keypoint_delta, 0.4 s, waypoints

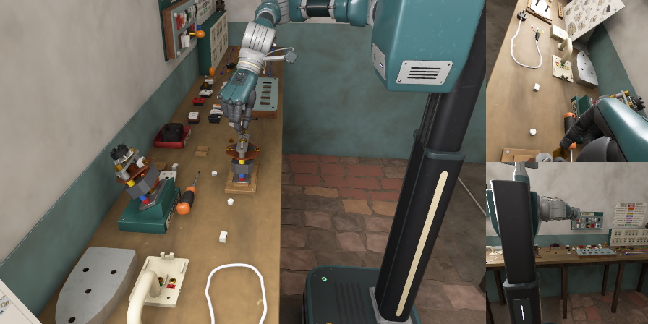R -2 397 843, 1 100 -1, -52 0 -85, 3, tips 16 34 123, 16 60 125, 7 45 62, -10 43 56, -22 41 51. Base. Camera 1375, 0 51 86, 100 0 0

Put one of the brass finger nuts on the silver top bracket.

R500514500496501498500501505t501510497i501490497m500500500r500500500l501500501 B500500500
